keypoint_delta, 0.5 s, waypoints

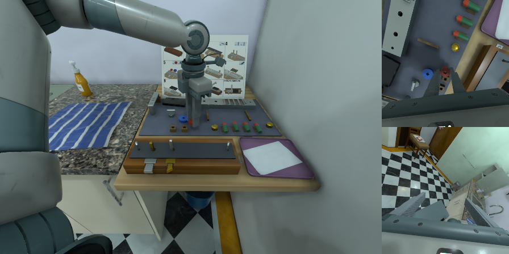R -73 -94 -270, -86 51 -4, -34 -52 79, 128. L 8 311 422, 0 100 0, 49 0 -87, 29. Base. Head 22 39. Camera 348, 0 63 78, 100 0 0

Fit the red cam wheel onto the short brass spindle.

R500500499499501500500500500 L429440412498499512500499488
